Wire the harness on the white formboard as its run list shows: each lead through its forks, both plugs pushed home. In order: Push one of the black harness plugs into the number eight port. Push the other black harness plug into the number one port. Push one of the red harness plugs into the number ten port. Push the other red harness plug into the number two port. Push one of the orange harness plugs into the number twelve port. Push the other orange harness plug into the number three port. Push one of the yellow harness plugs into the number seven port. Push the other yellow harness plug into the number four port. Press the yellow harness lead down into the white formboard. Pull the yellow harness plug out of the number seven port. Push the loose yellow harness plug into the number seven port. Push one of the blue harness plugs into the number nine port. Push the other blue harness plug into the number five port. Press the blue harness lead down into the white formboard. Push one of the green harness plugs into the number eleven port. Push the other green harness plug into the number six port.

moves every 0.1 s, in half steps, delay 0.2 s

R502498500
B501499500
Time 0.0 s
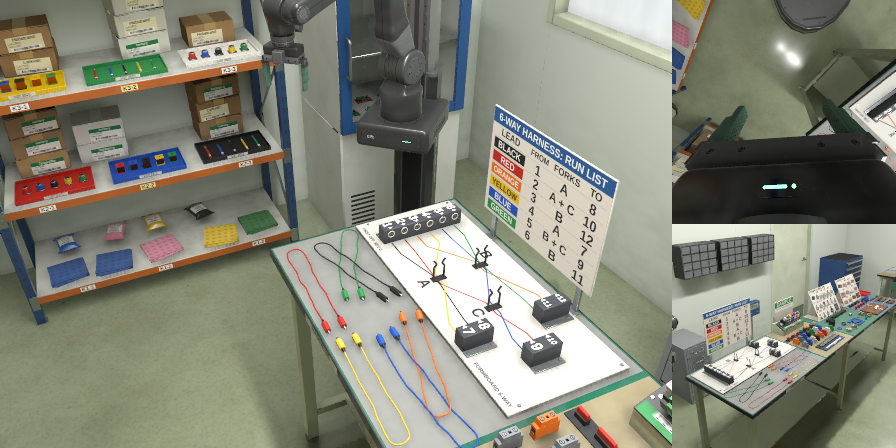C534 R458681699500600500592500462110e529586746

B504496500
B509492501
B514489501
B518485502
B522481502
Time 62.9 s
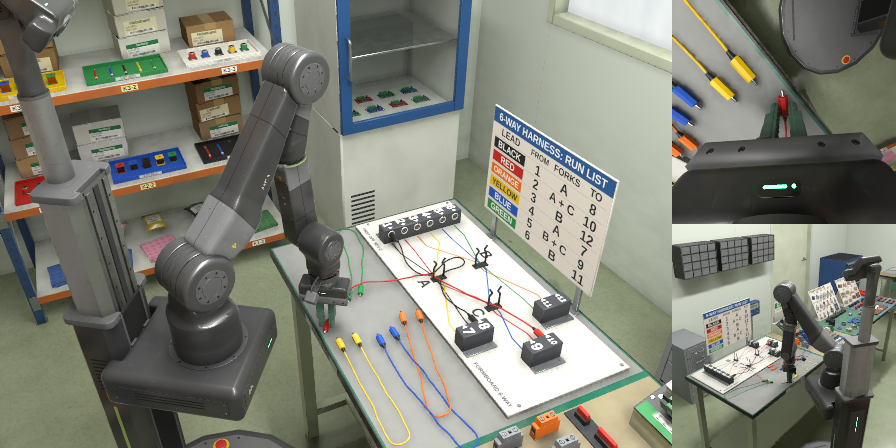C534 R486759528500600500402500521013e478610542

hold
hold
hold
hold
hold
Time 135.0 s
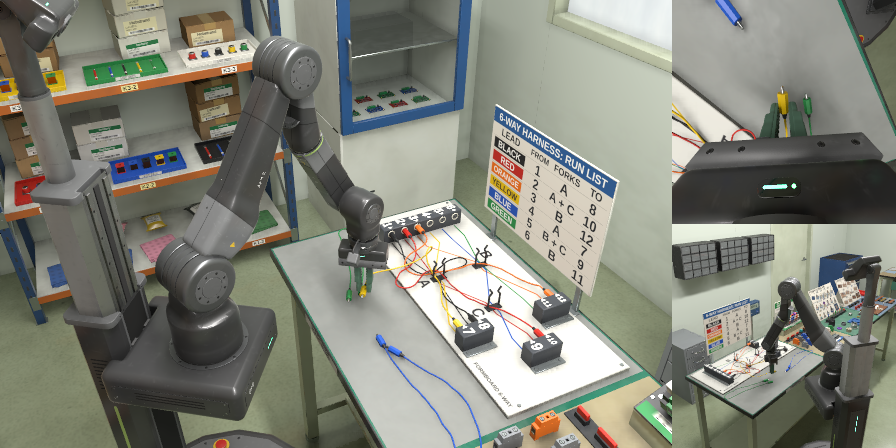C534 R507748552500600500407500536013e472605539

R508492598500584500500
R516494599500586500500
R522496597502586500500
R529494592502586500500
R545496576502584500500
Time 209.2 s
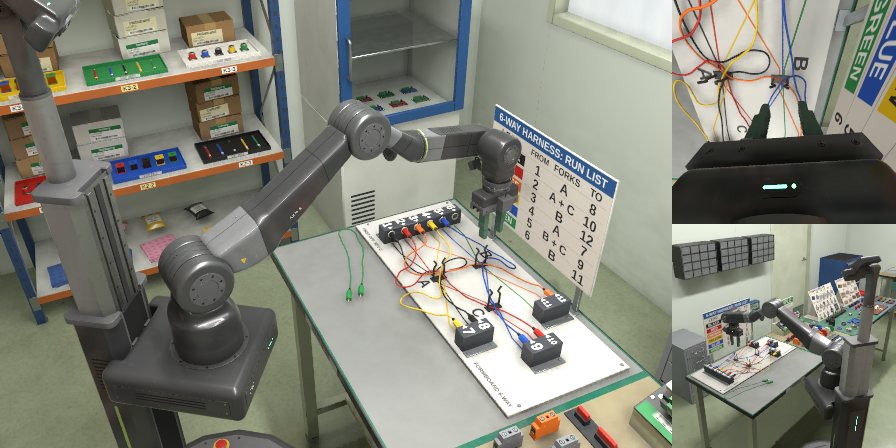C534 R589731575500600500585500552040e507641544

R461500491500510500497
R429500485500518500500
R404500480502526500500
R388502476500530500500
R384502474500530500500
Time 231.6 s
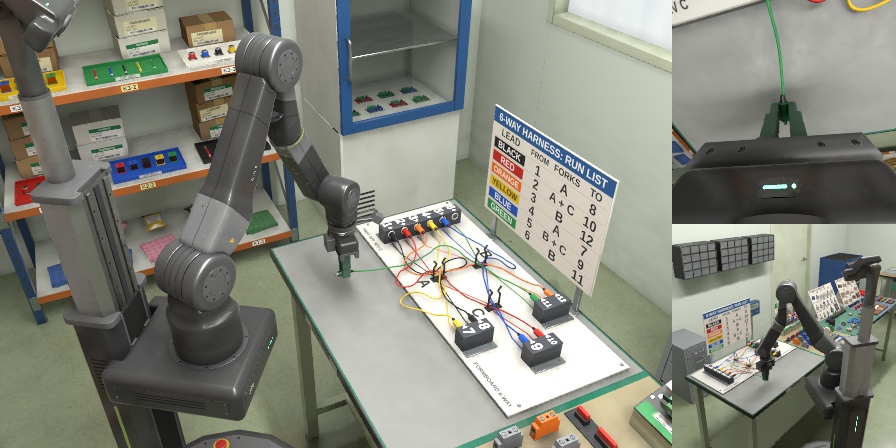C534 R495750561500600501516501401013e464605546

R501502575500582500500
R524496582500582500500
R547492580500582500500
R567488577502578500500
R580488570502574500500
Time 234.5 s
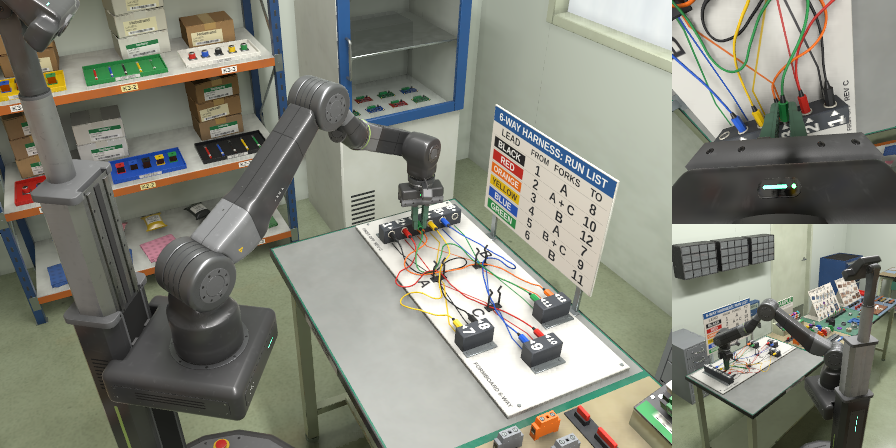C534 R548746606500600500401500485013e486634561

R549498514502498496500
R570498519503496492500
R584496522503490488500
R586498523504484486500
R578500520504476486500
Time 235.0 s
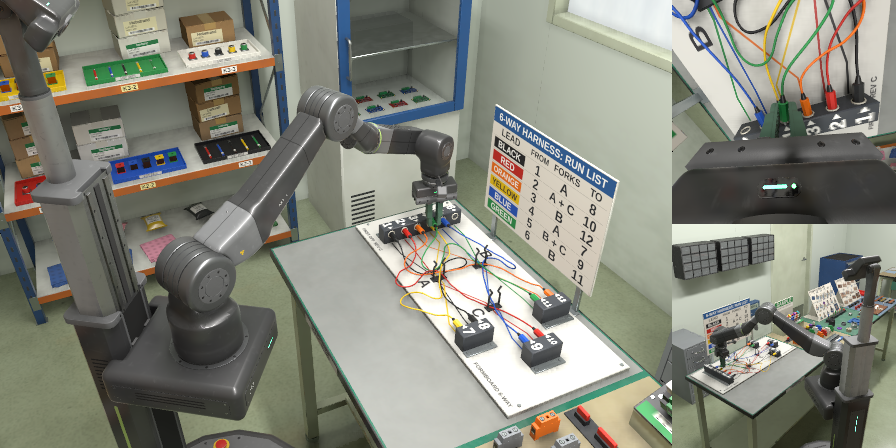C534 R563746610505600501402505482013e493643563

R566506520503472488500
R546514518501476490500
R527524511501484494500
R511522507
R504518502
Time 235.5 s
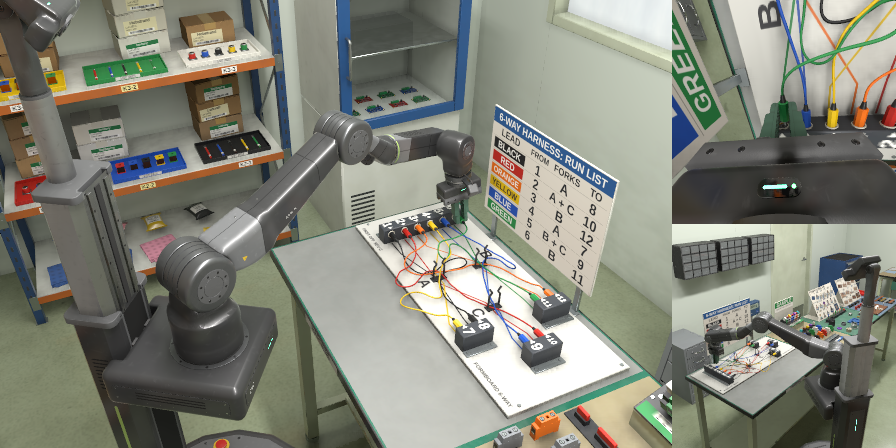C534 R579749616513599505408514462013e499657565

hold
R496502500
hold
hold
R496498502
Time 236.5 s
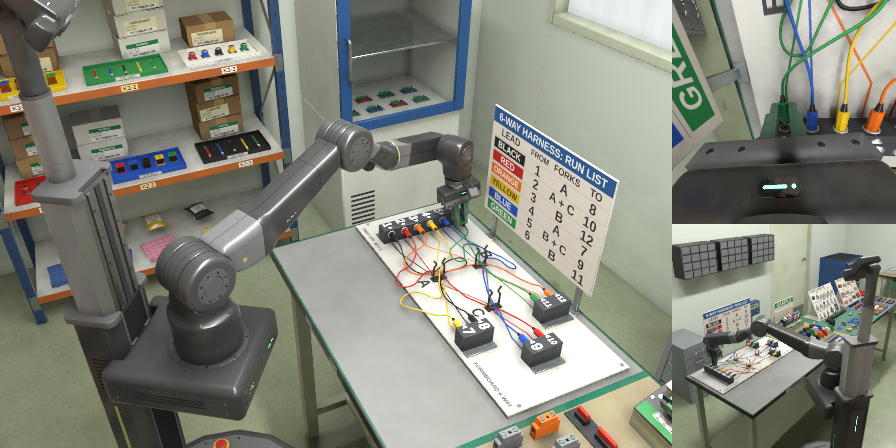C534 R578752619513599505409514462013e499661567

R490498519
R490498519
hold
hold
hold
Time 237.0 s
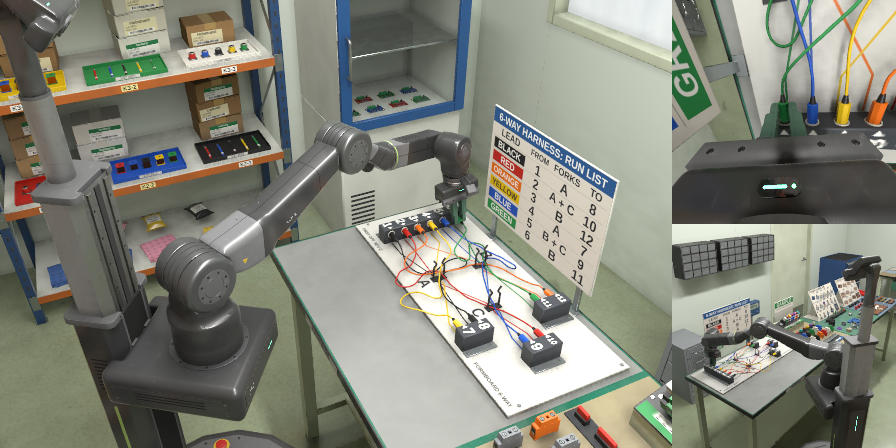C534 R577752621513599504409514462013e498663568

R498498502
R498498496
R499498494
R498498496
hold
hold
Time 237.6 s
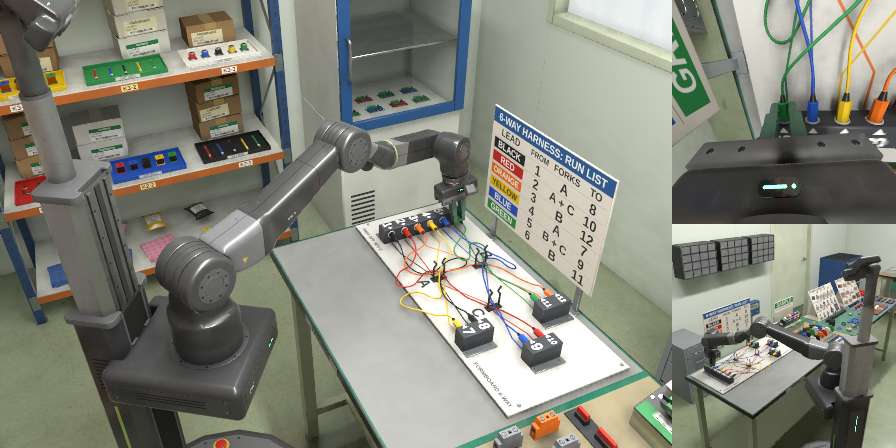C534 R577752621513599505409514462013e498662568

hold
R498498498500498500513
hold
R498498496
hold
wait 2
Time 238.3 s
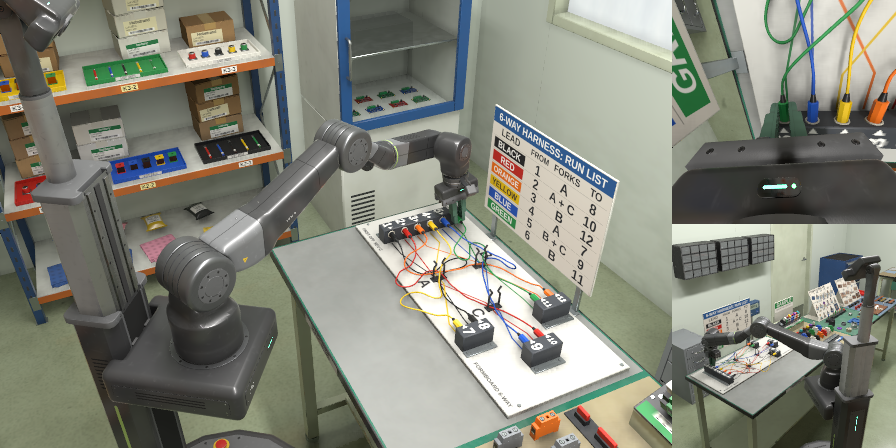C534 R577752621513599505409514461025e498662567

hold
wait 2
R496480498
R493460493500500500504
R488434480
R482420464500500502517
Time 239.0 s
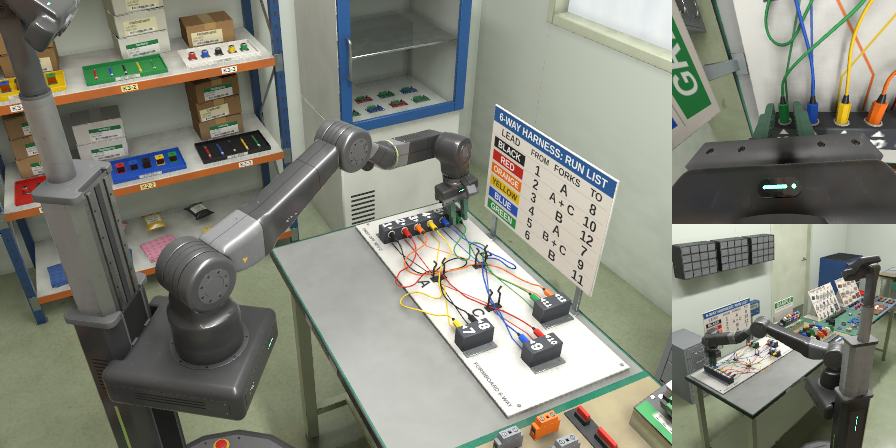C534 R577749621513599505409514461026e498659567

R476420437500500504500
R468432412497500508517
R467442391495502509500
R464450383495500511514
R464454383495500511500
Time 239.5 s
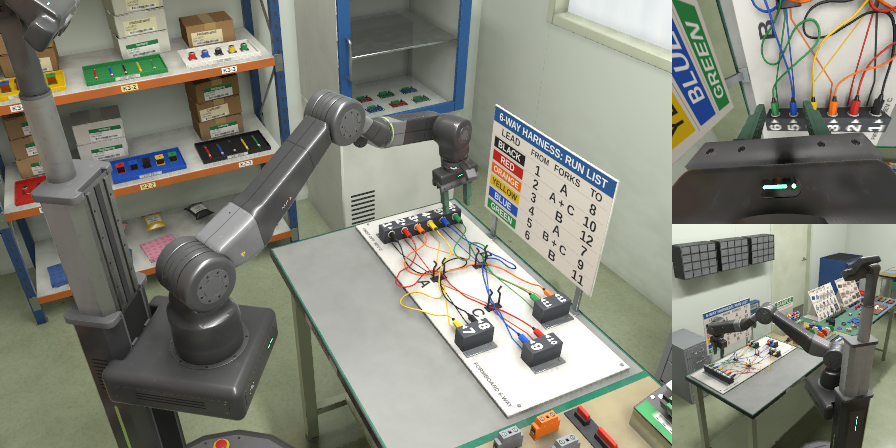C534 R572731605509599504408510461060e493634555

R465458391495500509506
R474468418495500507500
R482478445497500506500
R491490475498500504500
hold
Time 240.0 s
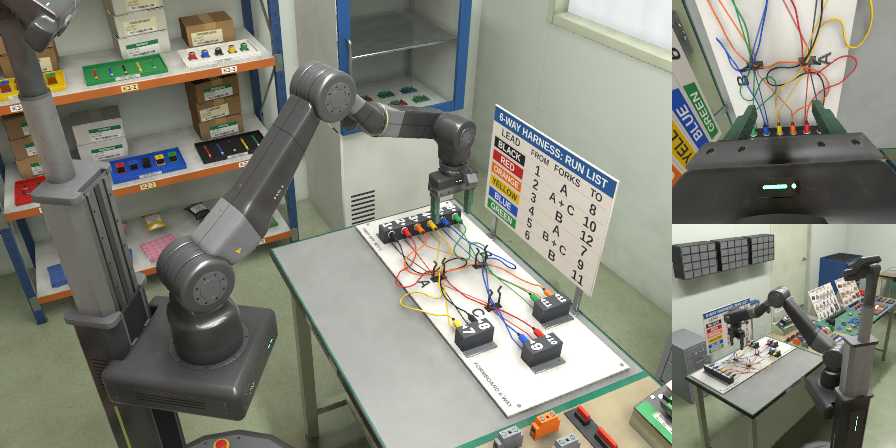C534 R564721579501600501408502461080e489618541

hold
hold
R496498498
hold
hold
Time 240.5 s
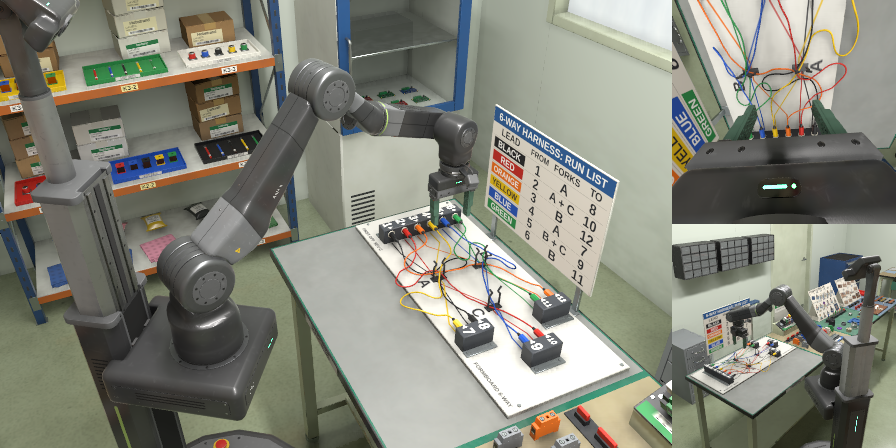C534 R563720577500600500408500461080e489618541

hold
hold
hold
hold
hold
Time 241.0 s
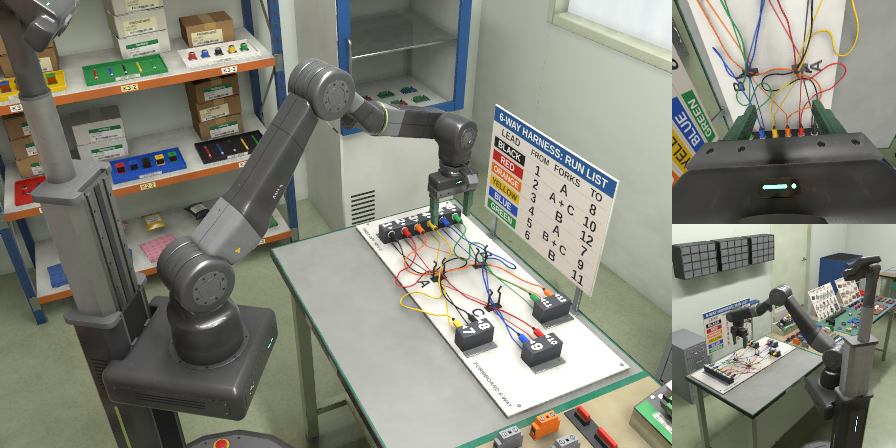C534 R563720577500600500408500461080e489618541

hold
hold
hold
hold
hold
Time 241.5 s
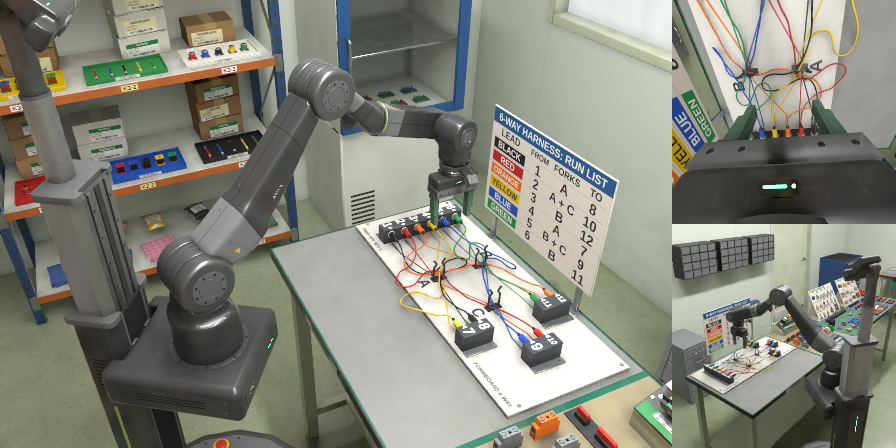C534 R563720577500600500408500461080e489618541

done
